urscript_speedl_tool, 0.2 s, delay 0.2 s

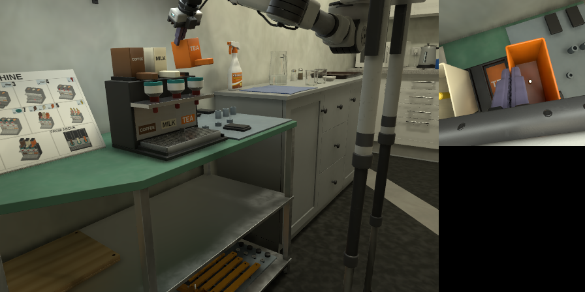R -148 -49 1247, -35 80 49, 71 -11 69, 2. Base. Camera 1103, -1 27 96, 100 3 0

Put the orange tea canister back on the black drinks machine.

speedl(in_tool([0.020, -0.097, 0.019, 0.08, 0.00, -0.14]), a=5)
rq_move(255)
set_base([0.000, 0.000, 0.00])
